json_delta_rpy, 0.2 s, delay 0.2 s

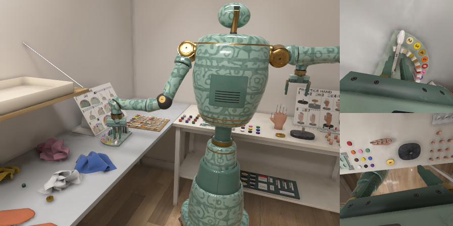R 319 -439 292, 0 0 -100, 0 -100 0, 110. L -114 628 35, 0 2 -100, -25 97 2, 20. Base. Camera -1342 18 654, 92 21 -32, 23 -97 2

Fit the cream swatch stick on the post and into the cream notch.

{"left": {"position": {"x": 0.8, "y": -0.6, "z": 12.8}}}
